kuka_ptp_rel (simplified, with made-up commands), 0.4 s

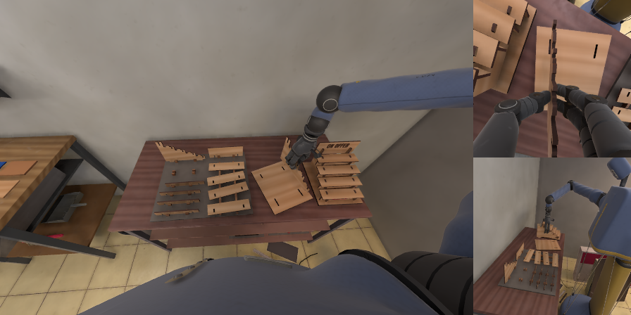R joints 106 57 -124 123 -66 -1 42, 598 -333 145, -2 7 -100, -34 94 7, 0, tips 0 -12 176, 15 11 178, -15 11 178. Torso joints 809. Camera 131 -13 799, 63 -3 -78, -5 -100 -1

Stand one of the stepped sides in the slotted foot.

PTP_REL {A1 -2.58, A2 1.04, A3 1.25, A4 -0.91, A5 -0.08, A6 -1.28, A7 -0.89}
GRIP(0.0)
SET_torso({t1 1.2})
